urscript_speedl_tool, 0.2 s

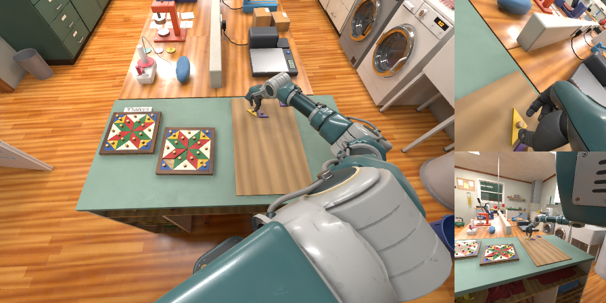R 121 642 602, 1 100 -1, -40 1 92, 11, tips 15 28 125, 15 65 126, 6 43 74, -10 40 66, -21 39 60. Base. Head -32 60. Camera 695, 0 87 49, 100 0 0

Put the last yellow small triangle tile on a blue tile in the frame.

speedl(in_tool([-0.003, 0.000, 0.059, 0.00, 0.00, 0.00]), a=5)
rq_move(234)
set_thumb([-0.001, 0.022, 0.000])
set_index([0.001, -0.020, 0.000])
set_middle([0.000, 0.000, 0.000])
set_ring([0.000, 0.000, 0.000])
set_little([0.000, 0.000, 0.000])
set_base([0.000, 0.000, 0.00])
set_head([0.00, 0.00])
